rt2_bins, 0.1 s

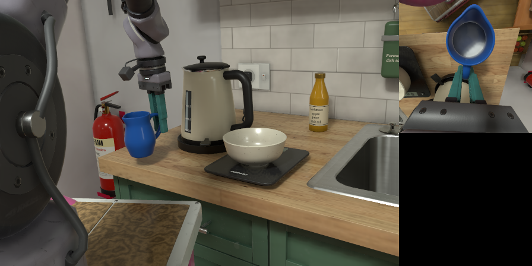R 159 598 81, 4 5 -100, -82 58 0, 13. Camera 418 -271 329, -17 94 -29, 98 17 -6

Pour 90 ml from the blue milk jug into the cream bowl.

0 140 120 139 130 124 122 255
